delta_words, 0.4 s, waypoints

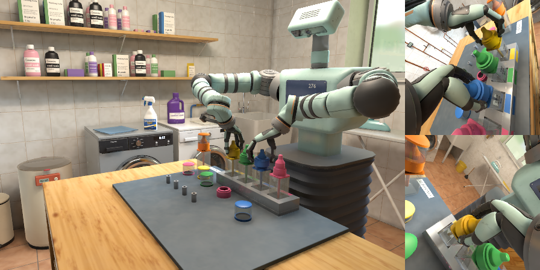R 117 274 1092, 0 100 0, 71 0 70, 46, tips 13 9 105, 18 67 106, 4 67 106. L 202 273 955, 0 100 0, 99 0 -16, 50, tips 13 -8 105, 18 -71 105, 3 -72 105. Base. Camera 1284, 0 19 98, 100 0 0

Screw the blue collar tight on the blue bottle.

R right 1 cw 27 close 16t501520497i499489498m500494498 L near 1 cw 7 close 19t500491499i500507500m500505500 B500500500
